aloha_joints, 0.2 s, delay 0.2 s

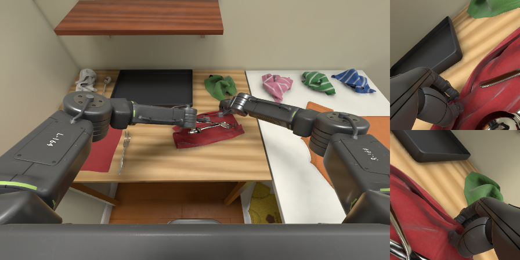R joints 62 28 -94 66 43 -34 48, 626 -138 861, 1 1 -100, 97 26 1, 0, tips 14 42 99, 17 53 104, 3 51 103, -11 52 102, -23 53 92. L joints 71 12 -114 74 34 -63 107, 570 40 863, 1 0 -100, -97 -26 -1, 0, tips 14 -39 101, 17 -50 106, 3 -44 103, -10 -42 102, -23 -43 92. Torso joints 846. Base. Head 0 57. Camera 124 -1 1503, 54 0 -84, 0 -100 0
[1.239, 0.209, -1.988, 1.292, 0.598, -1.091, 1.859, 0.00, 0.014, -0.039, 0.101, 0.017, -0.050, 0.106, 0.003, -0.044, 0.103, -0.010, -0.042, 0.102, -0.023, -0.043, 0.092, 1.079, 0.490, -1.639, 1.145, 0.748, -0.590, 0.841, 0.00, 0.014, 0.042, 0.099, 0.017, 0.053, 0.104, 0.003, 0.051, 0.103, -0.011, 0.052, 0.102, -0.023, 0.053, 0.092, 0.846, 0.000, 0.000, 0.000, -0.001, 0.999]

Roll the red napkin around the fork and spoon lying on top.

[1.238, 0.207, -1.988, 1.286, 0.600, -1.088, 1.856, 0.00, 0.017, -0.064, 0.085, 0.016, -0.027, 0.095, 0.003, -0.038, 0.100, -0.010, -0.042, 0.102, -0.023, -0.044, 0.092, 1.078, 0.486, -1.642, 1.135, 0.754, -0.588, 0.835, 0.00, 0.016, 0.061, 0.087, 0.017, 0.034, 0.097, 0.004, 0.044, 0.101, -0.011, 0.048, 0.102, -0.023, 0.050, 0.092, 0.846, 0.000, 0.000, 0.000, -0.001, 0.998]
